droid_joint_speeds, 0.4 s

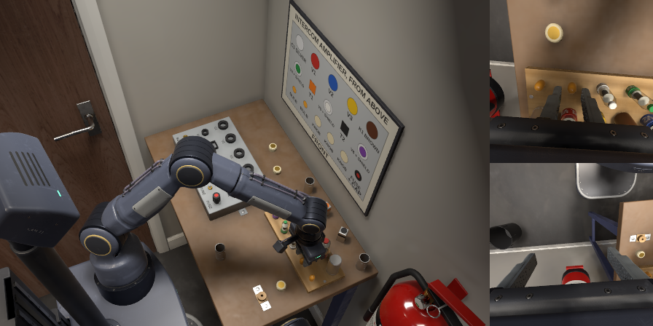R joints -19 -7 -18 107 -22 80 4, 329 -301 222, 0 1 -100, -3 100 1, 110. L joints -30 53 -7 73 -14 63 35, 529 -13 56, 0 0 -100, -3 100 0, 30. Torso joints 495. Camera 166 -464 1224, 23 56 -80, 92 -39 0

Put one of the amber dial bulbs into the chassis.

[0.00, 0.00, 0.00, 0.00, 0.00, 0.00, 0.00, 0.00, 0.02, 0.07, -0.01, 0.03, -0.01, -0.10, 0.00, 0.80, 0.000]
